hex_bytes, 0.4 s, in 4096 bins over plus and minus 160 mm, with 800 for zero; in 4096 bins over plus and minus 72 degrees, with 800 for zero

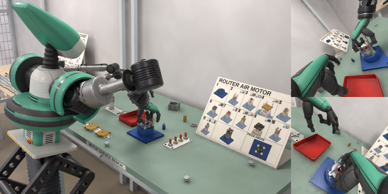R 1 649 1435, -14 98 14, 70 -1 71, 15, tips 17 26 107, 17 68 108, 7 45 63, -13 107 122, -26 92 107. L -23 601 1603, 32 94 -12, -86 34 38, 52, tips 12 -1 124, 21 -93 125, 6 -44 66, -12 -107 121, -28 -104 102. Base. Camera 722, 0 34 94, 100 -1 0

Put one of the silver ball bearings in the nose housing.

7F581B8027DD812801FF680080080080080080080080080080080080080080080080080080080080080075C800800800800800800800800800800800800800800800800800800
